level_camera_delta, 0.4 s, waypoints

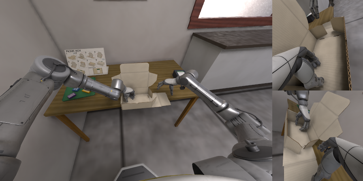R 242 543 545, -5 100 4, -79 -7 60, 104, tips 9 -10 133, 25 112 135, 7 113 135, -11 113 131. L -58 623 522, -7 100 -7, -70 -10 -71, 40, tips 14 -23 134, 25 -80 136, 7 -79 135, -12 -79 131. Base. Head -11 44. Camera 1445, 0 70 71, 100 0 0

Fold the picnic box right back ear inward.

R486539500496504496499t500499500i500500500m500500500r500500500 L495515493497500504496t500500500i500508500m500500500r500501500 B500500500
